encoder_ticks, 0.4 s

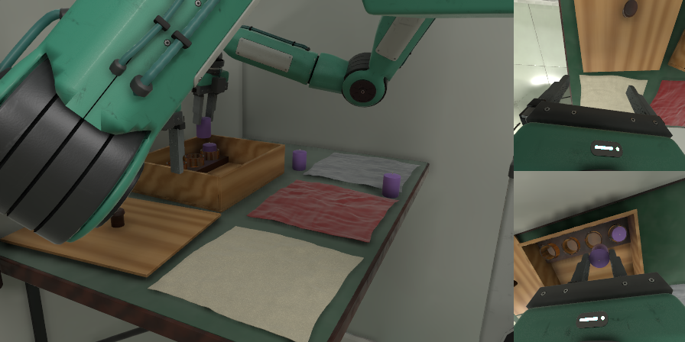R joints 30 14 -25 86 21 -98 23, 649 -193 146, 18 0 -98, 1 -100 0, 37. L joints 17 41 -42 123 43 -103 53, 407 217 151, 0 0 -100, 0 -100 0, 110. Torso joints 785. Base. Camera -95 666 371, 53 -79 -31, -83 -56 1
2389,2206,1759,3032,2283,930,2314,37,2242,2510,1569,3448,2532,874,2656,110,785,0,0,2048

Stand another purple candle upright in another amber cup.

2401,2176,1742,2949,2264,994,2310,35,2242,2510,1569,3449,2532,875,2656,110,785,0,0,2048
